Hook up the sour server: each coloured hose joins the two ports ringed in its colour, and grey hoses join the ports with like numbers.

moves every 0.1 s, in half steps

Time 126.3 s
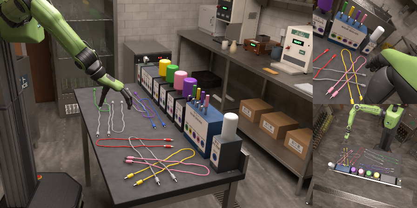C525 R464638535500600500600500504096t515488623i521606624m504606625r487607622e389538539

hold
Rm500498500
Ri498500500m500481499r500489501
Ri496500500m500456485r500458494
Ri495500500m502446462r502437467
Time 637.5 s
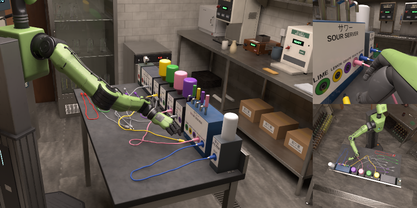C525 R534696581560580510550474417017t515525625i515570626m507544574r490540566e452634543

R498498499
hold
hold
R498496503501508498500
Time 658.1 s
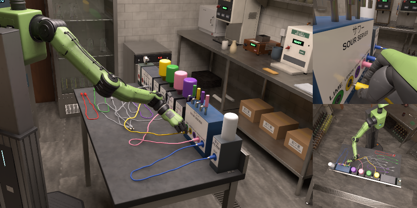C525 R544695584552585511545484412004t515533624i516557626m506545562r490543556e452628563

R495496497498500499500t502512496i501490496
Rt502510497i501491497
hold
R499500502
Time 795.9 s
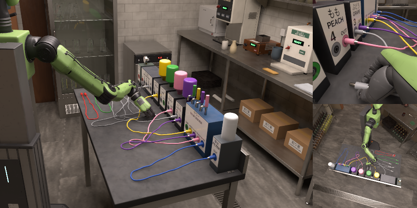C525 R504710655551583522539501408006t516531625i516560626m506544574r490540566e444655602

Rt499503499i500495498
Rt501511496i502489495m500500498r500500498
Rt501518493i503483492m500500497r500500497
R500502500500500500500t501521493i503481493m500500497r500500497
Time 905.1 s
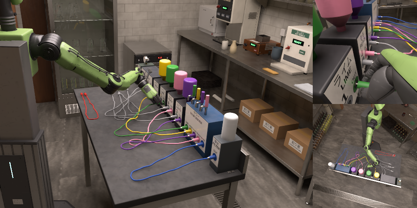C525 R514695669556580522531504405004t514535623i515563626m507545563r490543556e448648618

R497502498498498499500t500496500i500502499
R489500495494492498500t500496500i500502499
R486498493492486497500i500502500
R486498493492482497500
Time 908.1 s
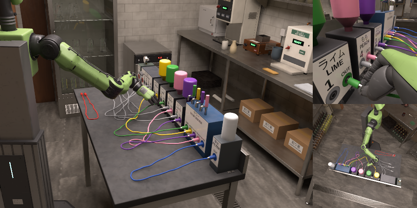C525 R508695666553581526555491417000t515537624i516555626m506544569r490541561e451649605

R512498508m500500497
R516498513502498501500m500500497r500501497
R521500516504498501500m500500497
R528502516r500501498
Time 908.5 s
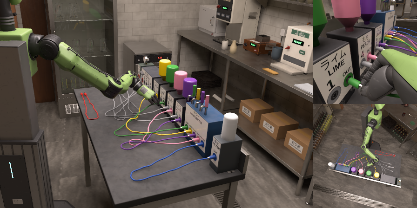C525 R508695667553581526555491417000t515537624i516555626m507544565r490542557e451649606

R531500515m500501498
R531498515r500501499
R529500514
hold
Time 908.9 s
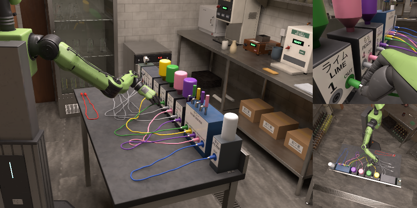C525 R510695667553581526554492416000t515537624i516555626m507545563r490543556e451648607

hold
hold
R517500511t504527488i506472486m500500501r500500501
R510500507501498498500t502512495i502488494m500500503r500498505
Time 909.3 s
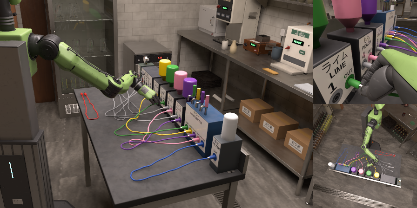C525 R510695667553581526554491417000t515537624i516555626m507545564r490543556e451648607

R504502505t501494500i500507499m500497507r500497507
R496500502498498499500t500487501i499513500m500499509r500499505
R492498497t501485501i499514500r500500506
R490494493t500491501i499512500m500501504r500500504
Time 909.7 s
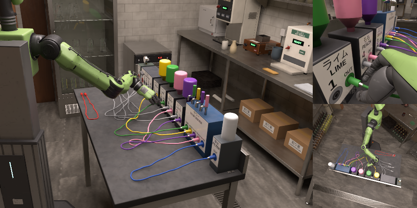C525 R509695667553581526555490417016t515525625i515569625m507544573r490541564e451648605

R482474495499498494500t500497500i500503500
R476454496499494490500i500499500
R468446501501484488500
R460450510501476488500
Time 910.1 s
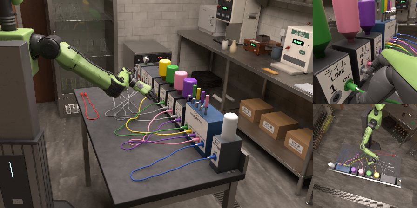C525 R503685667557577530561486422018t515524625i515570625m507544574r490540566e454645601

R458464516500470493500i500499500
R460480521499468497500
R462494525500466500500
R463500526499466502500
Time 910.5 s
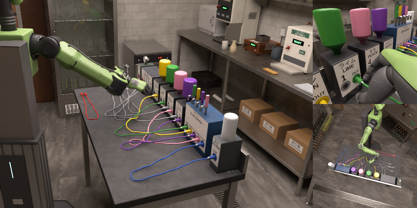C525 R494681672549575543578484439018t515524625i515570625m507544574r490540566e458640595

R464504529501466503500
R464504529501466503500
R465504527501466503500
R465504527501464503500
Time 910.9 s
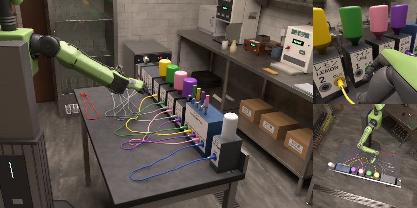C525 R486682679535576555591486461018t515524625i515570625m507544574r490540566e460637592

R464506529501464503500
R462506528499466504500
R459506526498466503500
R457504525499466502500
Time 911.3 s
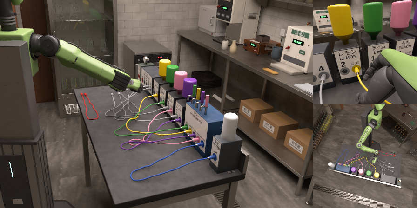C525 R477683685518577561598487487018t515524625i515570625m507544574r490540566e462633590

R457504522499468504500
R459506518499468504500
R461504515499472504500
R469504511501478503500
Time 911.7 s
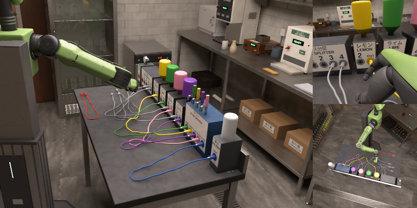C525 R469684688504577563599489507018t515524625i515570625m507544574r490540566e463629589

R481502507499486502500
hold
hold
hold
B504500505
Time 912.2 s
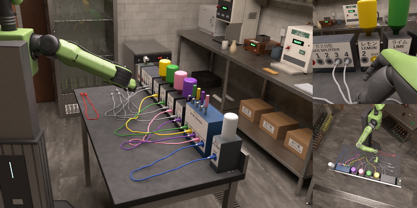C525 R466684689500578563599490513018t515524625i515570625m507544574r490540566e464628589

B515500519
B527501538
R498504511 B534502550
R494504513 B531502546
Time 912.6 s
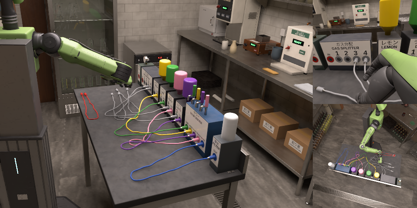C525 R455684709494578563597490521018t515524625i515570625m507544574r490540566e461628609

R496500502500500500500 B520501529
hold
R507494483
R505496489
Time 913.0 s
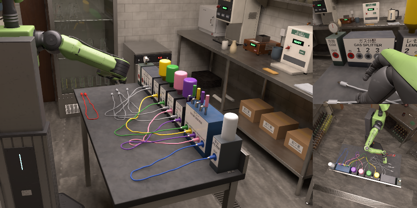C525 R447684720491578562596490526018t515524625i515570625m507544574r490540566e459628621

hold
hold
hold
hold
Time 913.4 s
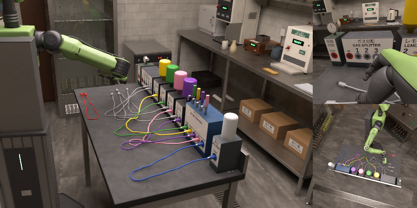C525 R448685720491578562596490526018t515524625i515570625m507544574r490540566e459627620

hold
hold
hold
R501518503499500502500
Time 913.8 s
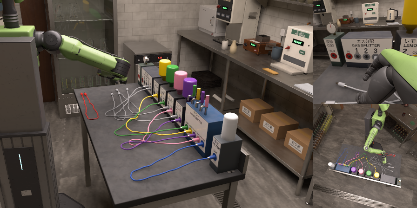C525 R448685720491578562596490526018t515524625i515570625m507544574r490540566e459628620

R502538501497498505500
R503548499496498507500
R502548501496498507500
R499544502497498505500
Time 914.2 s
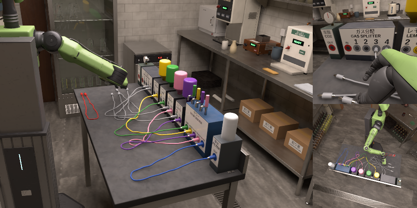C525 R448694720487579560596495528018t515524625i515570625m507544574r490540566e455638617

R497534501496498502500
R498520499
hold
hold
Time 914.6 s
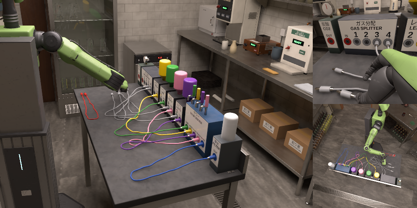C525 R448699720485580558596497529018t515524625i515570625m507544574r490540566e452643616

R491492503498502499500t500501500
R481490507495506497500t501509498i501492498m500500499r500500499
R482508505492504497500t500502500i500499500m499500500r500500501
R490530501493502500500t501511498i501490498m500500499r500500499
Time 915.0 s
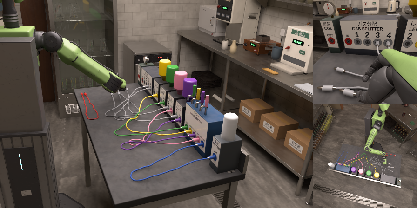C525 R445699721488582556596496526011t516529624i516565624m506544573r490540565e448647617

R497538501495500504500t499496501i499503501m500500501r500500501
R500534500497500505500
R500530500
R499526502498500503500
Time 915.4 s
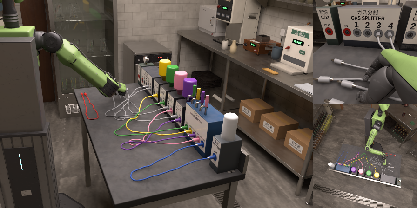C525 R445707721486583554597500526015t515526625i515568625m506544574r490540566e444653617

R499522502
R501516503499498502500
R498508513
R495502526500500500500
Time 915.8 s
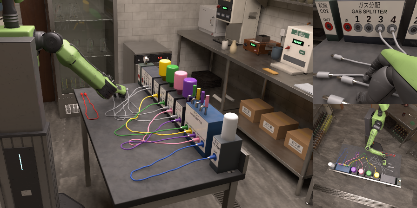C525 R445710722484583553596501527016t515525625i515568625m506544574r490540566e441656618

R496500531
R496500531
R498502532
R497502529
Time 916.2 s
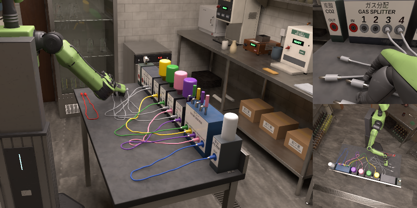C525 R444710729484583553596501527016t515525625i515568625m506544574r490540566e437660623

R500502519
hold
hold
Ri500501500
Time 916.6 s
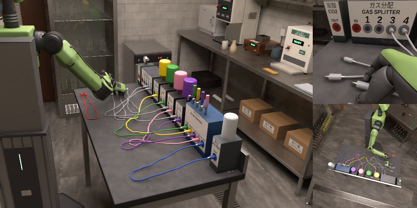C525 R443710731484583553596501527016t515525625i515568625m506544574r490540566e435661626

Rt500506499i500497500
Rt500506500i500496500
Ri500496500
Rt500504500i500495500
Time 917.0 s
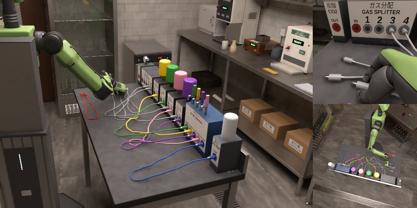C525 R443710731484583553596501527009t515530625i515564625m506544574r490540566e435661626

Rt499504500i500495500
Rt499505500i500495500
Rt500504500i501494500
Rt500504499i501496499
